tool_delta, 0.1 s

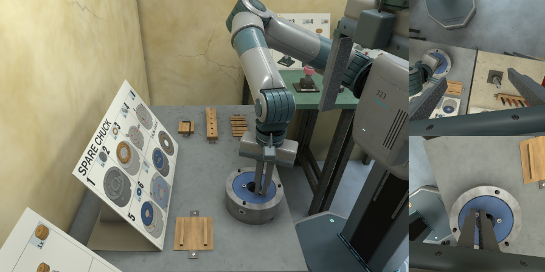R 151 569 526, 0 100 -1, -93 0 37, 8. L 222 234 340, 0 100 0, 32 0 -95, 128. Base. Camera 648, 0 59 80, 100 0 0

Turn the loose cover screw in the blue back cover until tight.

R500501501499499580492 L500500500 B500500500
